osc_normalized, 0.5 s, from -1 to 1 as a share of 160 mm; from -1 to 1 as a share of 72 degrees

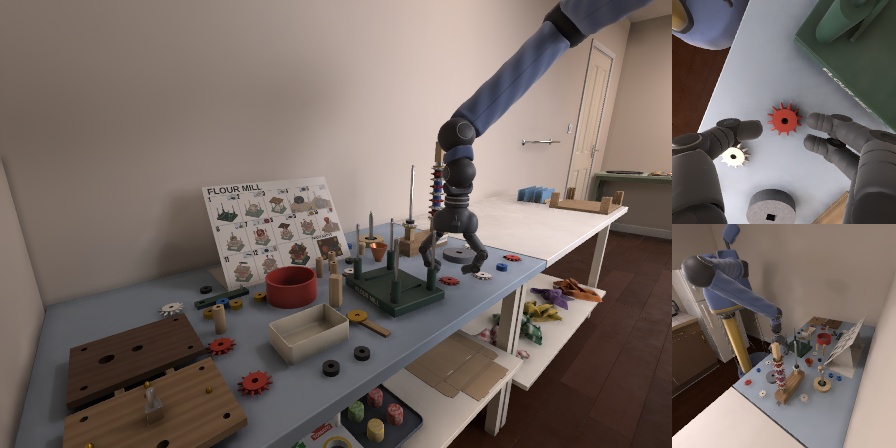R 147 -687 40, 0 0 -100, 81 -58 0, 51, tips 0 -37 161, 15 36 163, -15 36 163. Base. Camera 608 9 376, -19 -95 -25, -98 20 -1

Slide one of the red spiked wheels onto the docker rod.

[-0.015, -0.016, -0.155, 0.002, 0.001, -0.021, 0.36, 0.000, 0.006, -0.013, 0.000, -0.012, -0.015, 0.000, -0.008, -0.013, 0.000, 0.000, 0.000]
